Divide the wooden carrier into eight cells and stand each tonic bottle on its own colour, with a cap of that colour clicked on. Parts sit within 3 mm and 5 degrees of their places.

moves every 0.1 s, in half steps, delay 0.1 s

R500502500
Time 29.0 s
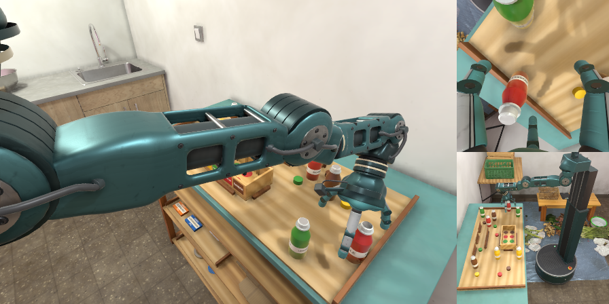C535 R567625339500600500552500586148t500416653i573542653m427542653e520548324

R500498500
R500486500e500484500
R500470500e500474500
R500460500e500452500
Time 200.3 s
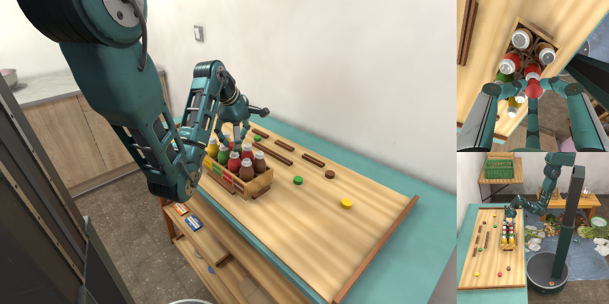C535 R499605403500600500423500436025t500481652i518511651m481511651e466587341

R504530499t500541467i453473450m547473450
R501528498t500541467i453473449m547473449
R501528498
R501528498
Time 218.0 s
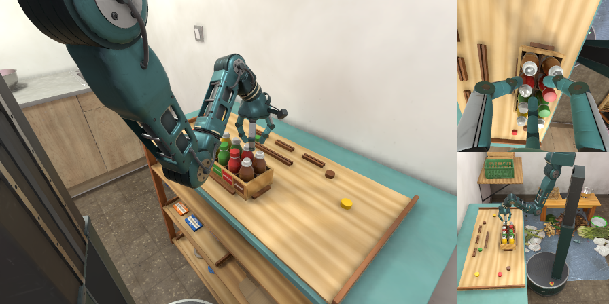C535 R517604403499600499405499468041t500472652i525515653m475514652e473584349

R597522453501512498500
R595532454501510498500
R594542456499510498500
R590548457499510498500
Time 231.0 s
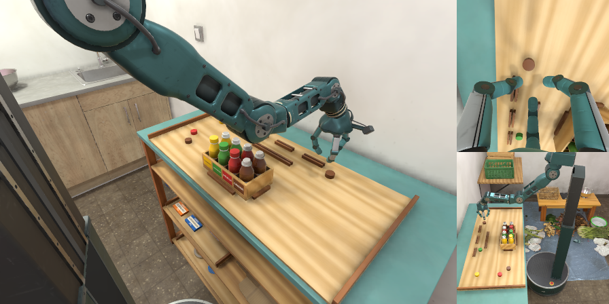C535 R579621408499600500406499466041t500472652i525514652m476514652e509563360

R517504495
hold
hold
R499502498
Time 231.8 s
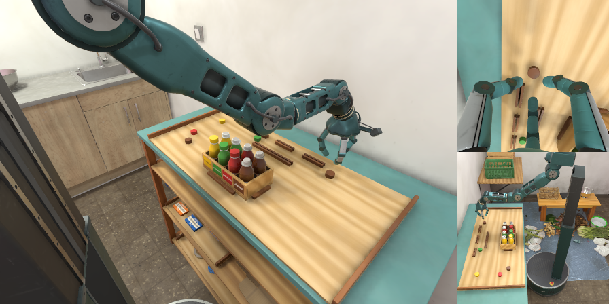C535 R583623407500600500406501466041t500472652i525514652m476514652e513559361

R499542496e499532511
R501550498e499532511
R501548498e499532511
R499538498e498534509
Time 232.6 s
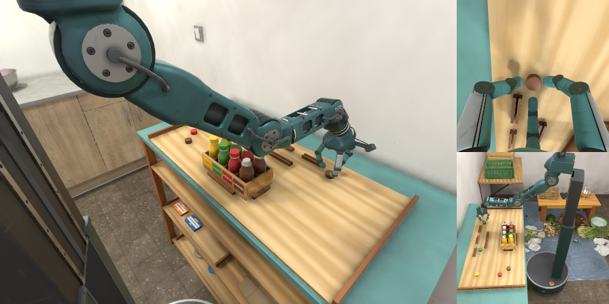C535 R583635407500600500406500466041t500472652i525514652m476514652e513572361

hold
hold
R499516496t500503500i496498500m504498500
R499530496501502502500
R499528496i496498500
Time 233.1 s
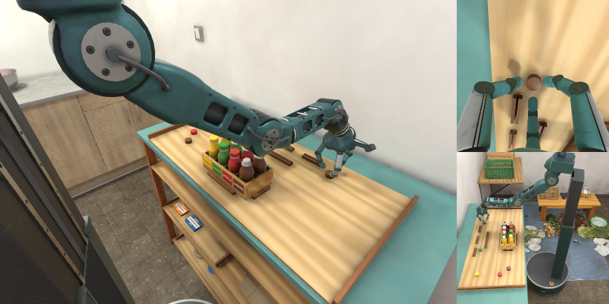C535 R582638407500600500406500467038t500473652i524514652m477513652e513571361

R499516496t500503501i496498500m504498500
R499508496t500503501i496498500m504498500
Rt500504500i496498500m504498500
Ri500500501m500500501
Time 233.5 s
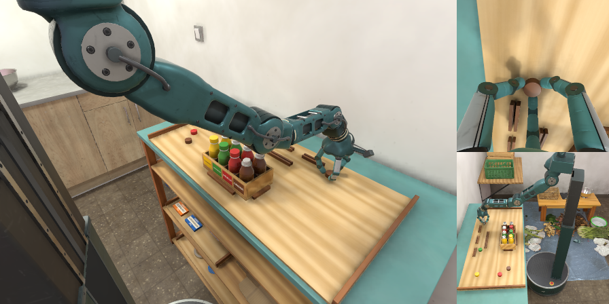C535 R582640407500600500406500467030t500476653i520511653m481511652e514571362

R499502498t500506498i493496497m507496497
Rt500512495i485491492m515491492
Rt500516492i479488487m521488487
Ri480489488m520489488
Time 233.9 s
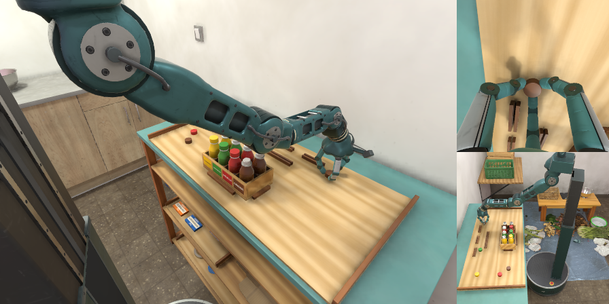C535 R582641407500600500406500467026t500478652i518511652m482510652e514571362

R499498496i481489489m519489489
R493488496500498500500
R480476495
R457464493498496501500
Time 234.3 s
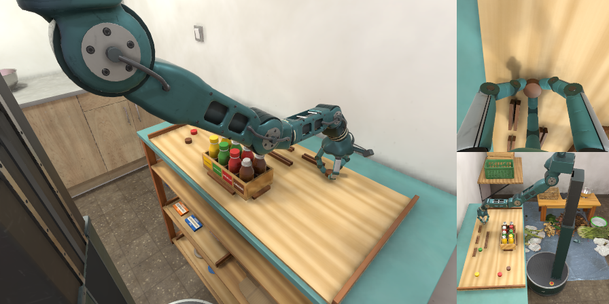C535 R582639407500600500406500467025t500479652i518510652m482510652e513572361

R435454490500494500500
R421448490500494500500
R412448488499494502500
R410448489499494502500
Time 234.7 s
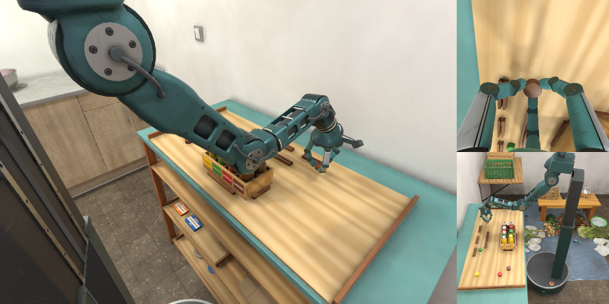C535 R567628406501600500407501463025t500479652i518510652m482510652e499585356

R410450489501492502500
R412448488501492502500
R412448488499492502500
R410448489499494502500
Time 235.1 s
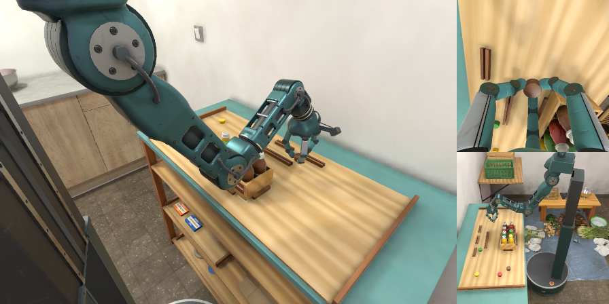C535 R549618404501600501409501458025t500479652i518510652m482510652e491590354

R411450491499494502500
R411458491499492502500
R414468490499492502500
R433484491
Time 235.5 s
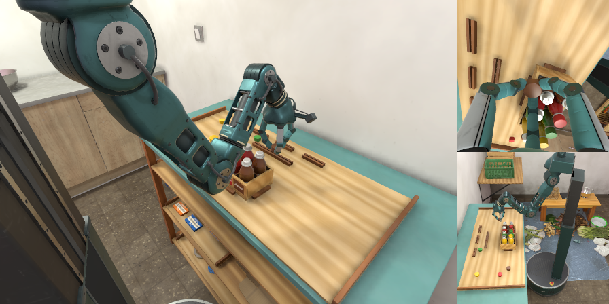C535 R527606402500600500412501453025t500479652i518510652m482510652e482594353

R457496493499498502500
R478502496499498502500
hold
hold
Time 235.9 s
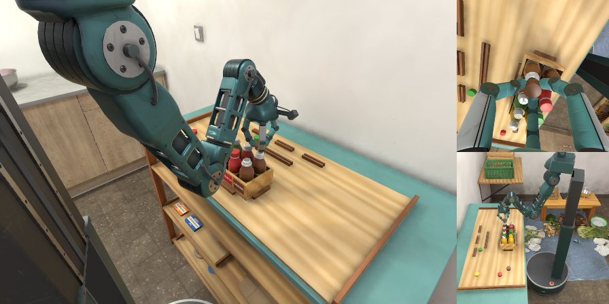C535 R518604401500600500413500451025t500479652i518510652m482510652e479595353

R504502499
hold
R501508498t500524487i469483478m531483478
R503520497502500499500t500537475i456476458m544475458
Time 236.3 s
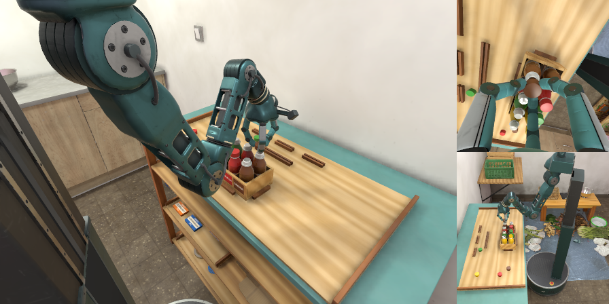C535 R519605401499600500413499451025t500479652i518510652m482510652e479595353

R503528497t500541468i453473447m547473447
R501528498t500541468
R501528498
R501528498t500540469i453474448m547474448
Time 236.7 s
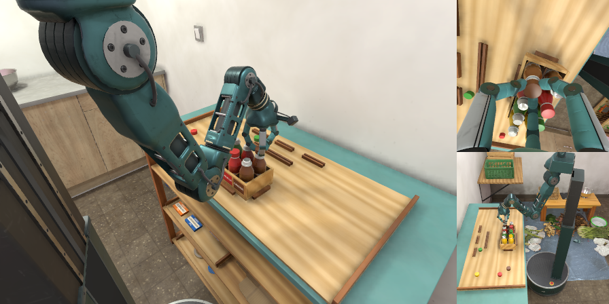C535 R519609401500600500413500451024t500480651i517510651m483510651e477596350

R501528498
R499530498
R501534498
Ri454473450m546473450
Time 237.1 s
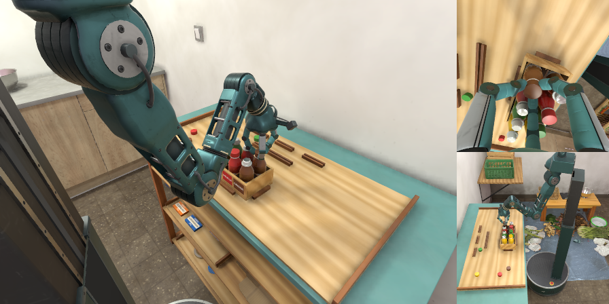C535 R519612401501600502413501451023t500480650i517510650m483510650e476597348

hold
hold
R501528498
R501520498
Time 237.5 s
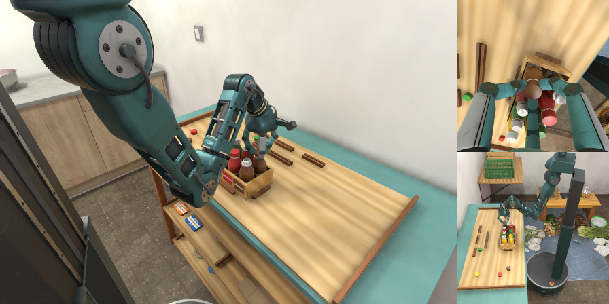C535 R519613401501600502413502451023t500480650i517510650m483510650e476597348

R501514498
R501506498
R501498498
R501490498
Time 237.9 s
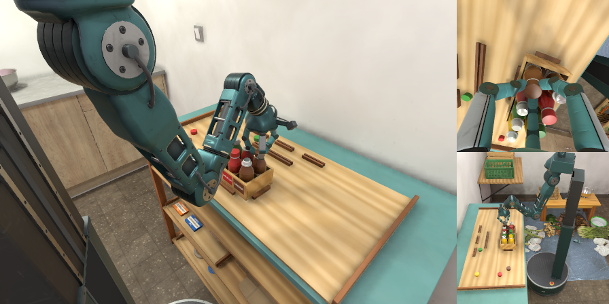C535 R519612401500600501413500451023t500480650i517510650m483510650e476597348

R501486498
hold
hold
hold
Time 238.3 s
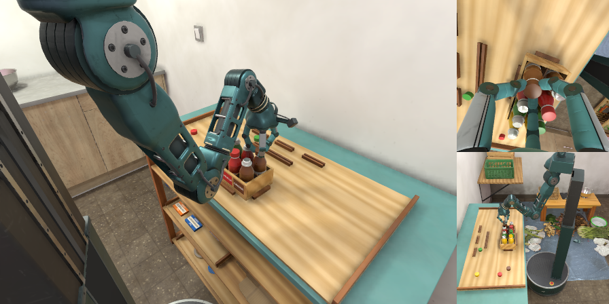C535 R519610401500600500413500451023t500480650i517510650m483510650e477597350

hold
R501504496t500539471i455474453m545474453
R501508496t500535477i458476462m541476462
R501510496t500530482i463479470m537479470
R501510496t500525487i468482477m532482477
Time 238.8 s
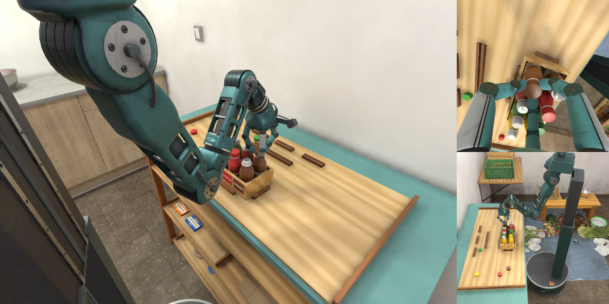C535 R519611401500600500413500451024t500480650i517510651m483510651e477597349

R501508498t500520490i474485483m526485483
Rt500514494i481489489m519489489
Rt500510497i487492494m513492494
Rt500506498i491495496m509495496
Rt500504499i495497498m505497498
Rt500502499i498499499m502499499
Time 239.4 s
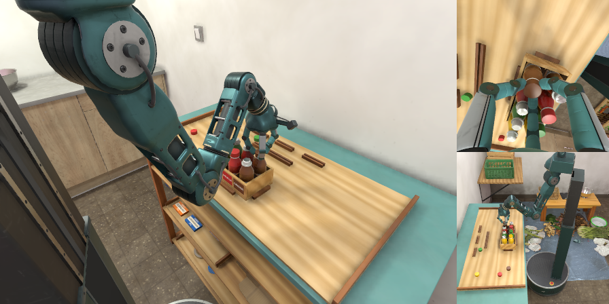C535 R519612401500600501413500451028t500478652i519511652m481511652e476597349

Rt500500499i499500500m501500500
Rt500499500i500500499m500500499
R499504498t500499500i501501500m499501500
Rt500498500i502501500m498501500
R501502498t500497500i502501500m497502500
Ri502501500m498501500
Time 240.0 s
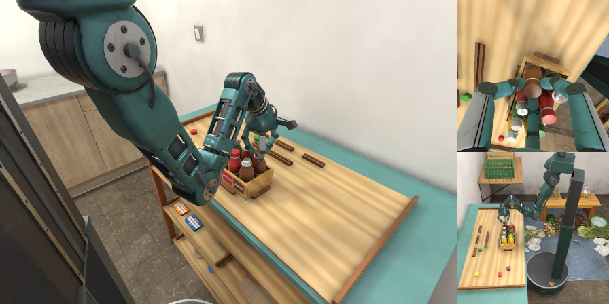C535 R519612401500600500413500451031t500475652i520512652m480512652e476597349

Ri502501500m497502500
Rt500499500i503502500
Rt500498501i503502501m497501501
R501500498
hold
R501498498
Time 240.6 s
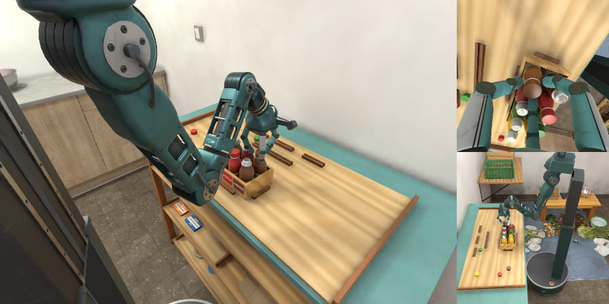C535 R519612401500600500413500451040t500472653i525514652m476514652e476597349

R501498498
R501494498
R501488498
R501478498
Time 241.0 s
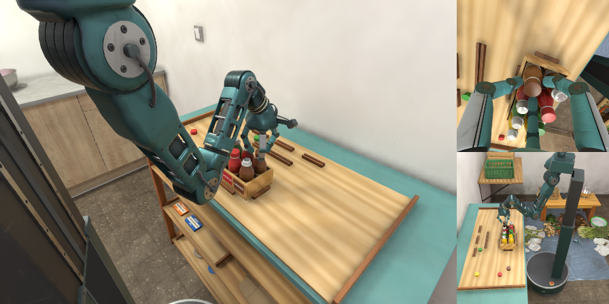C535 R519611401500600500413500451040t500472653i525514652m476514653e477597349

R501470496
R501466498
R501470498
R501482498
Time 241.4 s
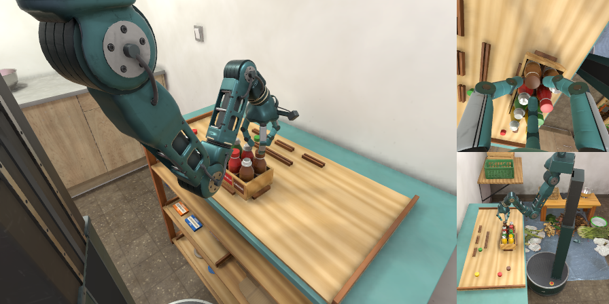C535 R519604401500600501413500451040t500472653i525514652m476514653e479595352

hold
hold
hold
B498500500
B492500500
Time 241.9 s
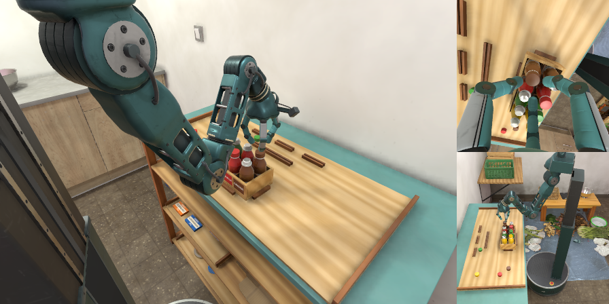C535 R519602401500600500413500451040t500472653i525514652m476514653e480594354

B483500500
B473500501
B464500502
B457500502
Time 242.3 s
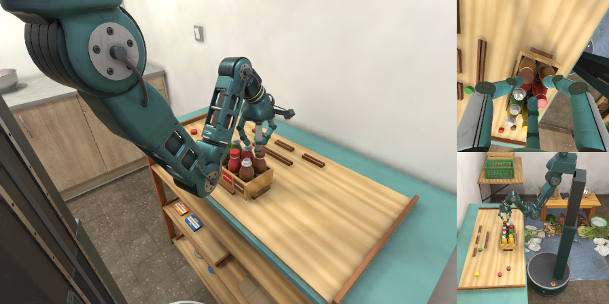C535 R512603398499600500413499451040t500472653i525514652m476514653e470594350

B450500501
R499500496 B444500501
B439500501
B435500501
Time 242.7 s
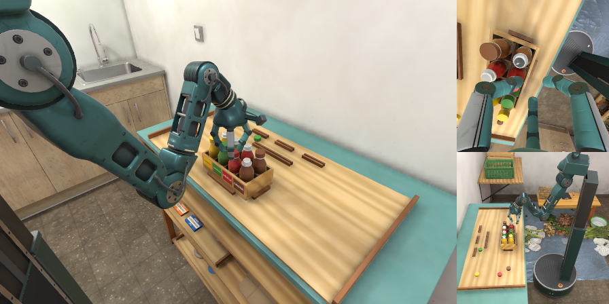C535 R493602390500600500413500451040t500472653i525514652m476514653e454594343

B433500500
B432500500
B432500500
B433500500
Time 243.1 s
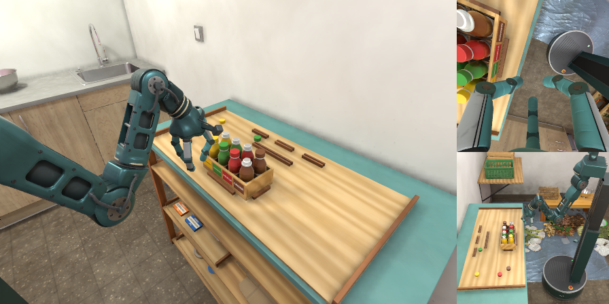C535 R466602379500600500413500451040t500472653i525514652m476514653e427594332

B435500500
B438500500
B444500499
B450500499
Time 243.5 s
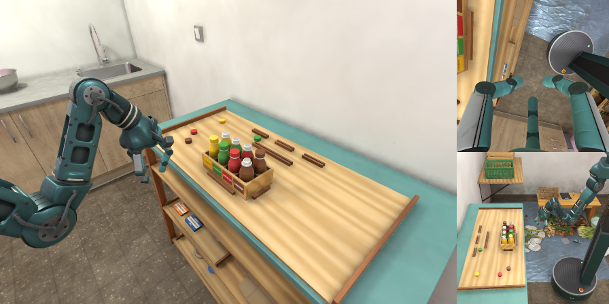C535 R439602367500600500413500451040t500472653i525514652m476514653e401594321

B457500500
B464500500
B473500500
B482500500
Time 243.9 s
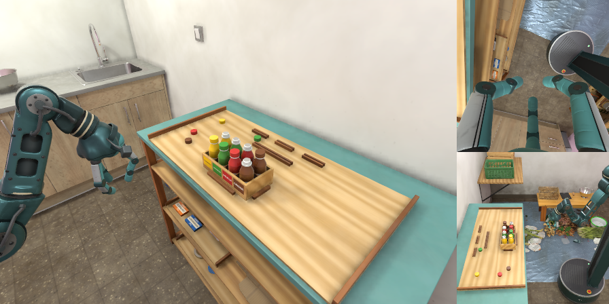C535 R420602358500600501413500451040t500472653i525514652m476514653e380594312

B491500500
B497500503
B500500513
B501500527
